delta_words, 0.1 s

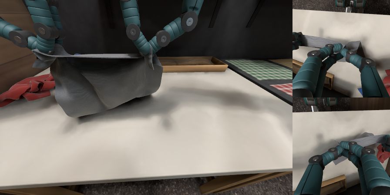R 3 30 153, -31 95 -9, -95 -31 -2, 0, tips 0 -4 145, 12 5 145, -12 6 147. L -140 29 150, 32 95 -5, -94 31 -11, 0, tips 0 7 145, 12 -5 145, -12 -1 146. Base. Head -3 40. Camera 223, 0 64 77, 100 0 0

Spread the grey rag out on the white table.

R right 11 up 28 away 4 tipnear 1 tipleft 3t500524485i500486492m500477488 L right 11 up 27 away 2 tipnear 1 cw 1 tipright 4t500477486i500516492m500519489 B500500500 E501499
